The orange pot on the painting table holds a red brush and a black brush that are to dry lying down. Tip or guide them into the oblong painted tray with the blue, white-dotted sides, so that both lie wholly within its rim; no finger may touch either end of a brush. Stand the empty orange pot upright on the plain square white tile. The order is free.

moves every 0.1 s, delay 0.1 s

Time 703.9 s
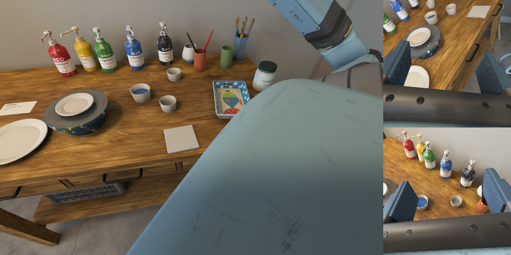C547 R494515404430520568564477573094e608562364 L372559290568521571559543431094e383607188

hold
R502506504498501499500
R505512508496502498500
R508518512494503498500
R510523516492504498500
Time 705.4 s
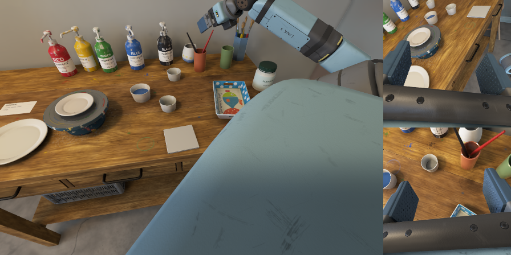C547 R512561436454563563579497561094e614566357 L372559290568521571559543431094e383607188

R510540528496503499500e496508501
R506539528498503500500e494510503
R503537527499502501500e495501505
R501533524501501501500
R499527520502501502500
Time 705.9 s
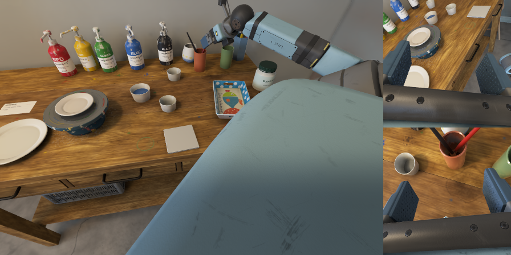C547 R515582451457565562582500557094e612567359 L372559290568521571559543431094e383607188

R497522517503500502500
R497517514
R498513510502500501500
R499507505
hold
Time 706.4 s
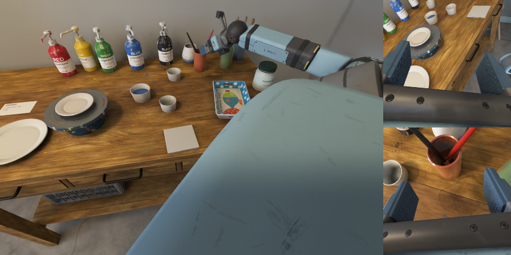C547 R514591458455562565582500557094e610566361 L372559290568521571559543431094e383607187

hold
R498504502502500502500
R496509505505500503500
R494515508507500505500
R493519509509500507500e496511499
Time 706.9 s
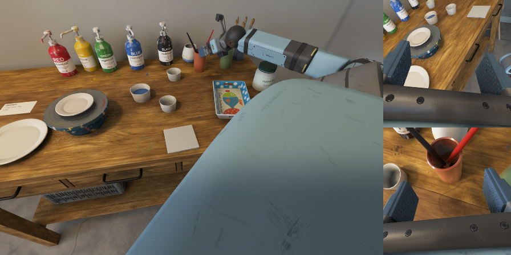C547 R513595460452555568582500557094e609568361 L372559290568521571559543431094e383607188

R492522511511500508500
R490524513512500508500
R489522514510500507500
R488520515507500505500
R488516515505500503500e478531500
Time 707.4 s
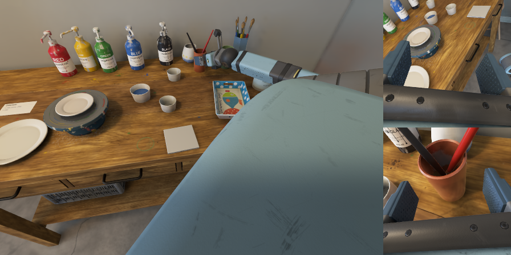C547 R507607467446535577582500557094e601584360 L372559290568521571559543431094e383607187

R489512514503500502500
R491509513502500501500
R493506511
R496504507e490509501
R498502504500500501463
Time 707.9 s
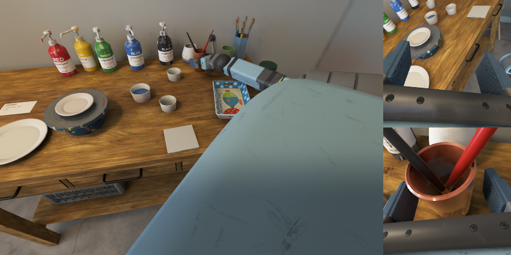C547 R502611474446531578582500557094e593591362 L372559290568521571559543431094e383607188

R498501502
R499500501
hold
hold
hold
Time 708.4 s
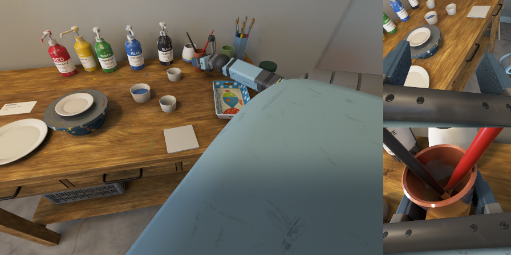C547 R502612474445531578582500557061e592592362 L372559290568521571559543431094e383607188

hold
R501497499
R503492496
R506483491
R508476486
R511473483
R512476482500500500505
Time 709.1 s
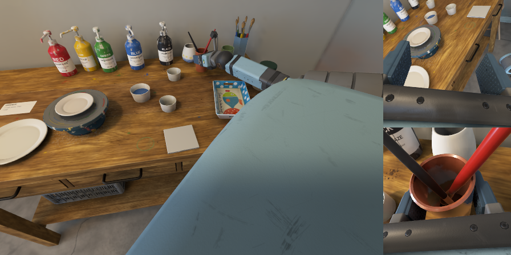C547 R505604470445531578582500557062e598590359 L372559290568521571559543431094e383607188

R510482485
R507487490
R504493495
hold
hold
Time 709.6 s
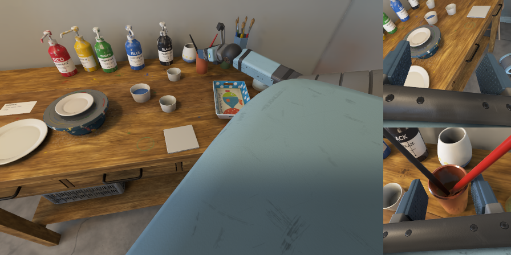C547 R509596464445531578582500557062e603589355 L372559290568521571559543431094e383607188

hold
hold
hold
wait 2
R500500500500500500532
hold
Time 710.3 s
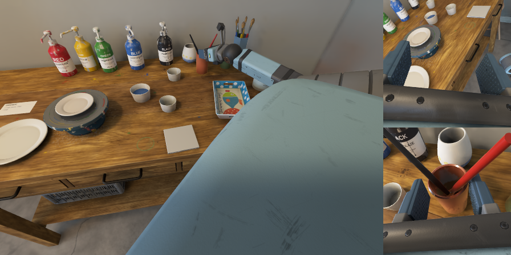C547 R509596464445531578582500557057e603589355 L372559290568521571559543431094e383607188

hold
hold
hold
R500504500
R499509501500501500500
R498515503
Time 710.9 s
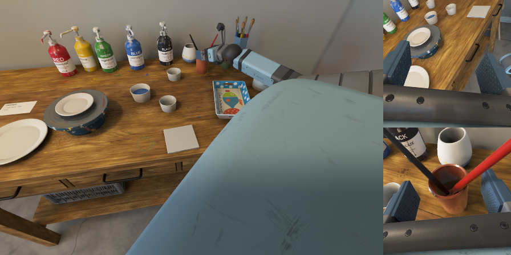C547 R509597464445531578582500557089e602590355 L372559290568521571559543431094e383607188

R496519505500501500500
R495518507
R494516509500501500500
R494512509
R496507507500501499467
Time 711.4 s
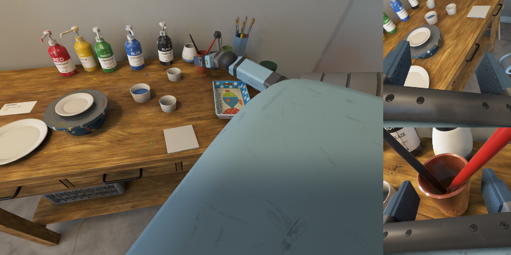C547 R506606468447531579583500556089e596596356 L372559290568521571559543431094e383607188

R498503504
R498502502
hold
hold
hold
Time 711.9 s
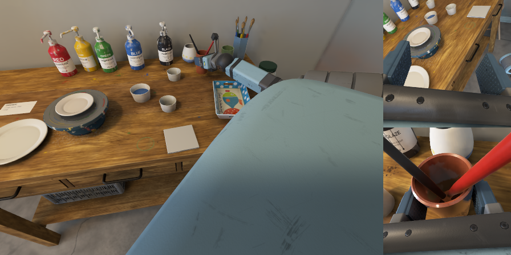C547 R505608469448531579583500555061e594596357 L372559290568521571559543431094e383607188

hold
R501495499e505494501
R503491496
R506483491
R509478486
R511474483
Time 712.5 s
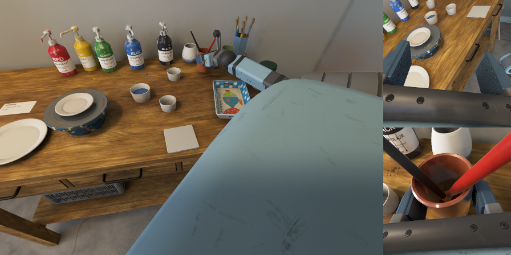C547 R508602466448531579583500555061e599593355 L372559290568521571559543431094e383607187

R512474482
R510479484
R507485488e510495493
R503492494
hold
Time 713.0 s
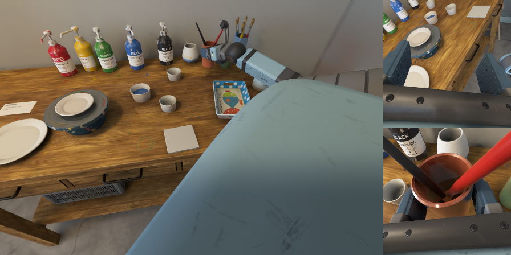C547 R512592458448531579583500555061e606591351 L372559290568521571558543431094e383607188

hold
hold
R503499495498500500500
R505498488495500499500
R506498481492500497500
R508498476490500496500
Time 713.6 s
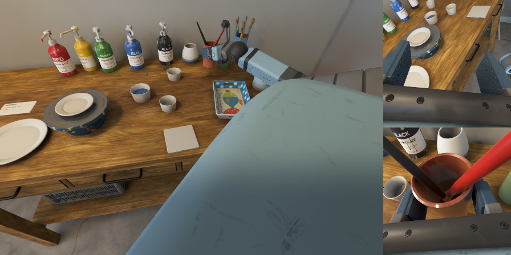C547 R514592455448536578584501555061e609589349 L372559290568521571559543431094e383607187

R511499471487500495500
R513499467485501494500e517484491
R513500465484501494500
R513501464484500494500
R513502464484500494500
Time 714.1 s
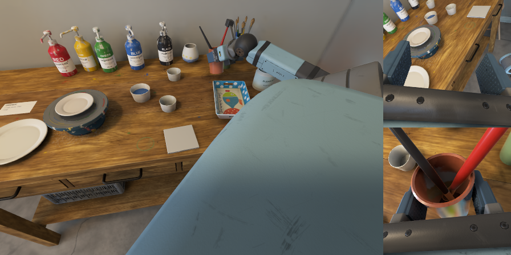C547 R520592438454560565584507553061e617582343 L372559290568521571559543431094e383607188

R514502464484501494500
R514501463484501494500
R514501463483500494500e506501489
R514502463483500494500e502508489
R514502463484501494500
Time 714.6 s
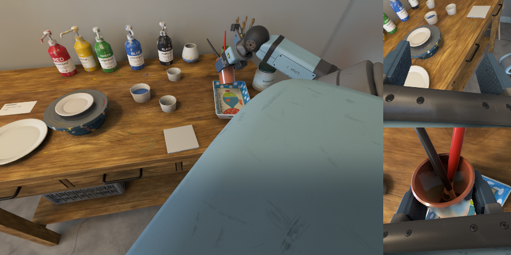C547 R528593418463582543586513550061e621583337 L372559290568521571558543431094e383607187

R514501463484501494500
R514501462483500494500e502505491
R513503463483500494500e498513491
R513505464484501494500
R513508465484501494500
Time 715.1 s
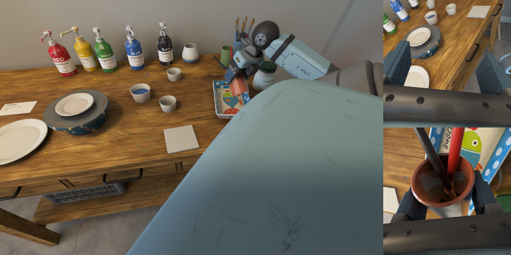C547 R536595398473595517588517544061e622586331 L372559290568521571559543431094e383607187

R513510466484500494500
R511512471485500495500
R509512476487501495500
R507510481490501496500
R505507487493500498500
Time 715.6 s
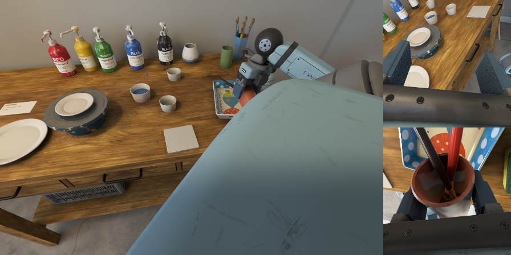C547 R542601382483598491590519538061e625585326 L372559290568521571559543431094e383607187

R502503493
R501500498499500499500
hold
hold
R499500500497500499500
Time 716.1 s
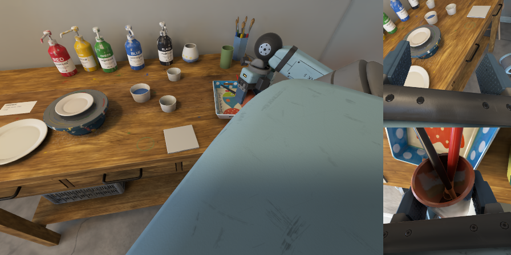C547 R543602379485598487591519538061e626584325 L372559290568521571559543431094e383607187

R499501501495500499500
R499502502492500498500
R499503502490500496500
R499503503488500495500
R499503503487500496500
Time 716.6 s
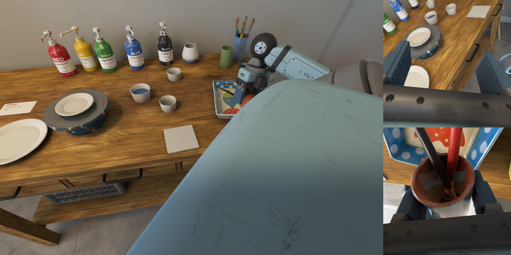C547 R543604380490596474592519535061e624581333 L372559290568521571559543431094e383607187

R499502503487500496500
R499502502487500495500
R499502502487500495500
R499501503487500496500
R499500502487500496500
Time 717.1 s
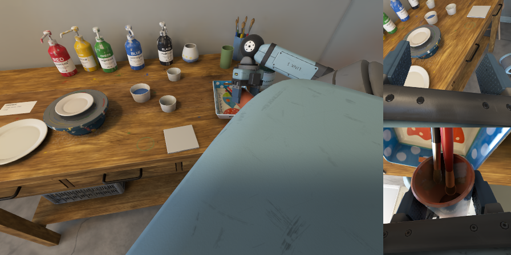C547 R542606381498587451593519530061e620576343 L372559290568521571559543431094e383607187

R500500501487500495500e496482518
R500499500488500495500
R500498498488500496500e496483515
R501497495487500496500e498480513
R503497492488500496500e499480510
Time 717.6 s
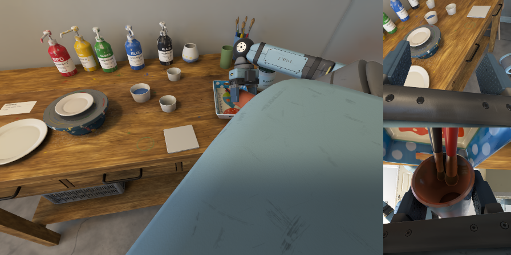C547 R542605381505572431595518526061e618566352 L372559290568521571559543431094e383607187

R504496489490500496500e501484505
R505495487492500497500e503487501
R505494487e505491497
R504493488498500500500e506495494
R503493490e505497494
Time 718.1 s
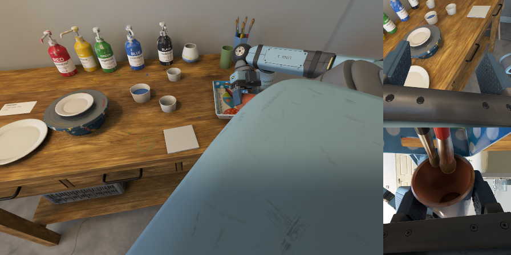C547 R544603375508562422596516523061e620560351 L372559290568521571559543431094e383607187

R503494491e505497494
R502495493e504498495
R502496496e502497498
Re501499499
R500499499
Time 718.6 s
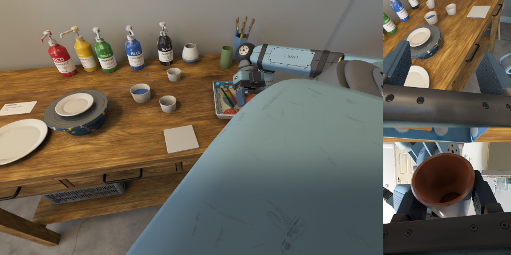C547 R546601371508561421596517523061e622559349 L372559290568521571559543431094e383607188

hold
hold
R497498500501499502500
R494497499503498505500e501509496
R491495498506497508500e500517493
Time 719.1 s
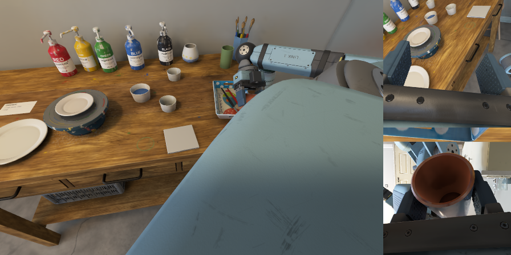C547 R545601371508563422595518524061e622561348 L372559290568521571559543431094e383607187

R488494497508496510500
R486493496509495512500
R485492496509495514500
R484492496510495515500
R483493496510495514500
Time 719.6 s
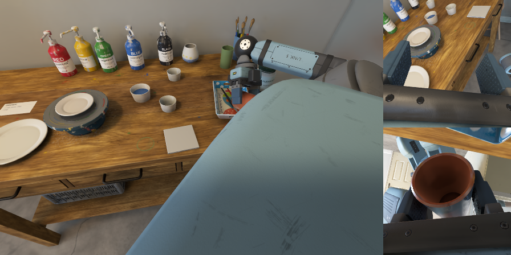C547 R538597369498575434586534537061e623569344 L372559290568521571559543431094e383607187

R483494495510495514500
R483496495510494514500
R482498495510494514500
R482500495509495514500
R482500495509495514500
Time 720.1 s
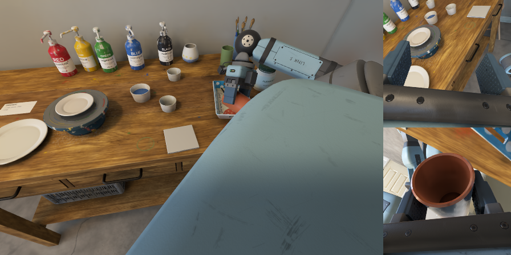C547 R528596366482584449570547554061e622576341 L372559290568521571559543431094e383607187

R482500495510495515500e499512492
R481501495510495515500
R481501495510495514500
R482500495510495514500
R482500495510495514500
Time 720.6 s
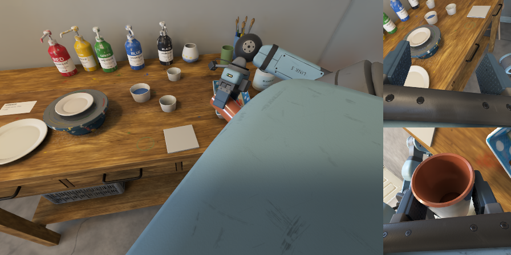C547 R518596363463585463550552569061e621584336 L372559290568521571559543431094e383607188

R482499495510494514500
R482499495510494514500
R481500494510495514500
R481500494510495514500
R482499494510495514500
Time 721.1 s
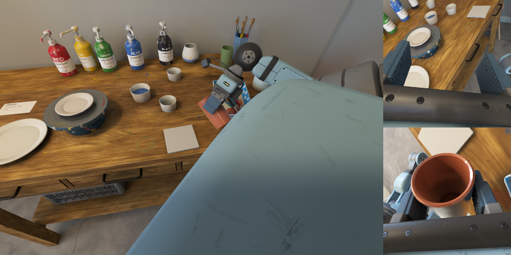C547 R507596360444579474528547584061e618593330 L372559290568521571558543431094e383607188

R482499495509495515500
R482499494510494515500
R482499494510494514500e494515487
R482499494510495514500e497509490
R483499494510495514500e498507490
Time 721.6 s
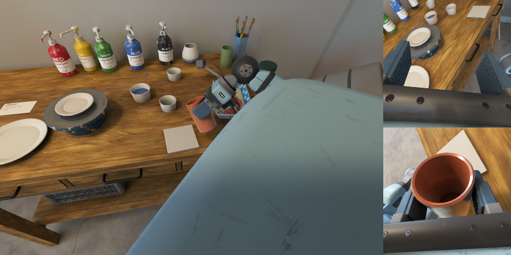C547 R497596357426564481506535593061e615602323 L372559290568521571558543431094e383607187

R483499494510495514500e495512488
R483500494510495514500
R483502494510494514500
R484504494510494514500
R486507494509495513500
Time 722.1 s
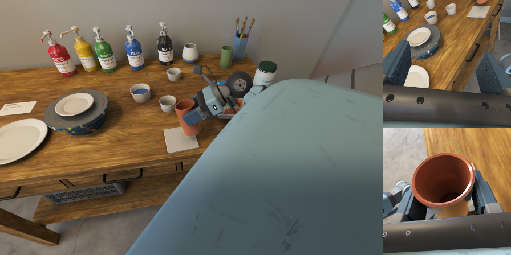C547 R487597354412545483489515598061e610610316 L372559290568521571559543431094e383607187

R488509495508496512500
R491511496506497509500
R494513497504498506500
R497513498502499503500
R500511500501499501500
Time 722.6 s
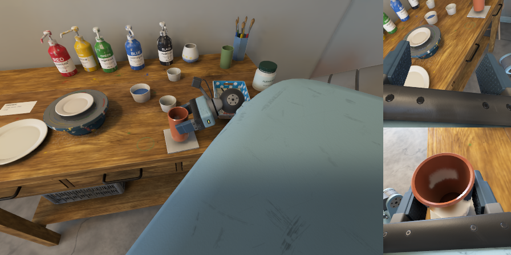C547 R482604351407531482482501598061e606617307 L372559290568521571559543431094e383607187

R501508500
R500504500
R500501500
hold
hold
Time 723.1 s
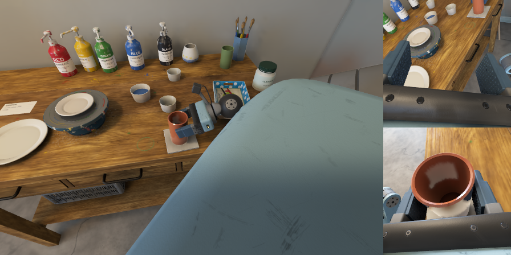C547 R482606351407531482481500598061e606617307 L372559290568521571559543431094e383607188

R500502500500500500533
hold
hold
hold
hold
hold
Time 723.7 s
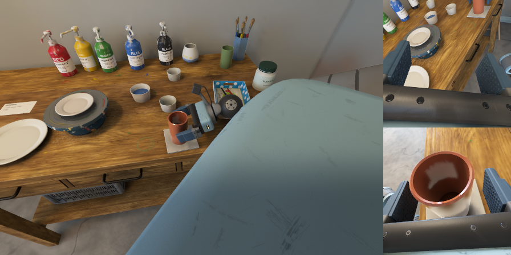C547 R482607351407531482481500598094e606617306 L372559290568521571559543431094e383607188

R503498501500500499500
R508495502500500498500
R514491502501500496500
R520487503501500493500
R524481504502500490500
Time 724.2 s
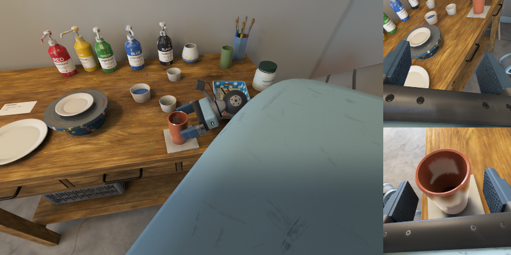C547 R488603352409537482481500598094e611612308 L372559290568521571559543431094e383607188

R524474505502500488500
R521468504502500486500
R518465503503500485500
R514469502503500487500
R509476502502500490500
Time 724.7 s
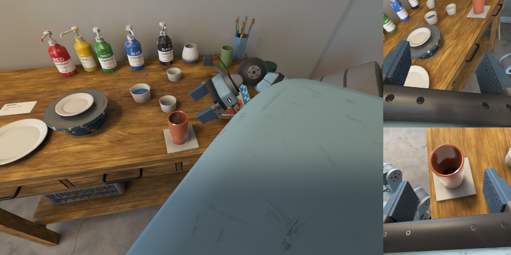C547 R499586354421560485481500598094e619597322 L372559290568521571559543431094e383607188

R505485502501500494500
R502494501
R501499500
hold
hold
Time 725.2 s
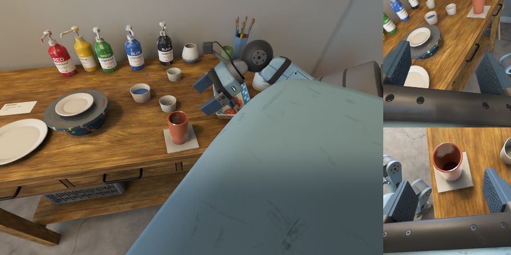C547 R500582355425564486481500598094e619595326 L372559290568521571559543431094e383607188

hold
hold
hold
hold
hold
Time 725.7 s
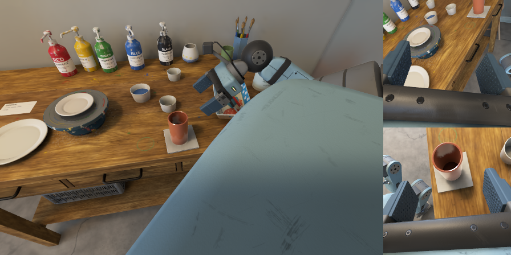C547 R500582355425564486481500598094e619595326 L372559290568521571559543431094e383607188

hold
hold
hold
hold
hold
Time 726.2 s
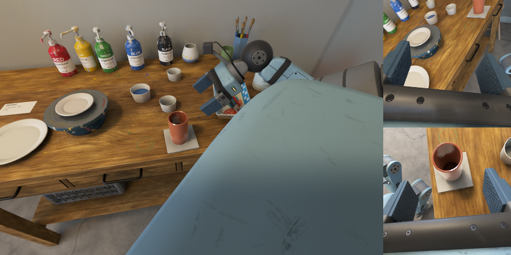C547 R500582355425564486481500598094e619595326 L372559290568521571559543431094e383607188

done
